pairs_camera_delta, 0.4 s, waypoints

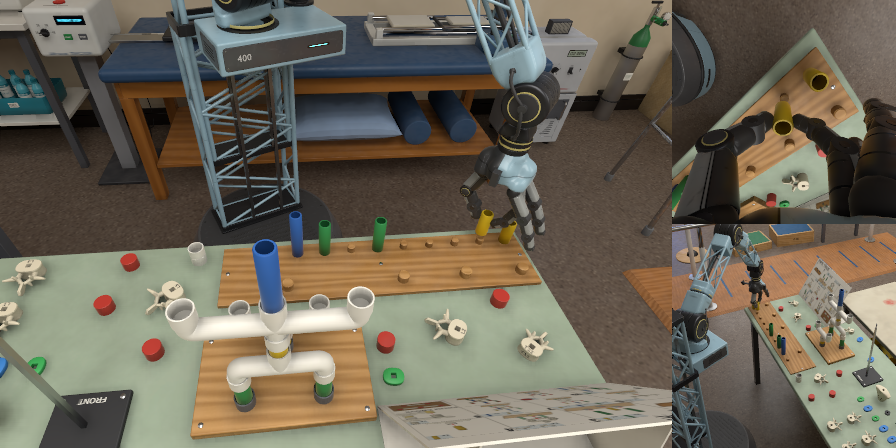R 341 -18 908, -2 74 68, 78 43 -45, 21, tips 0 -25 175, 30 107 170, 0 20 178, -30 105 171. Base. Camera 1421, 2 -73 -69

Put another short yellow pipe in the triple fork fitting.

position x=-58 y=-18 z=-76 rotation rx=+0.2 ry=+0.0 rz=+0.1 grip=-15 thumb thumb_x=+0 thumb_y=+10 thumb_z=-3 index index_x=+0 index_y=-8 index_z=+4 middle middle_x=+0 middle_y=-16 middle_z=-6 ring ring_x=+0 ring_y=-8 ring_z=+4 | base forward=+0 left=+0 turn_left=+0.0
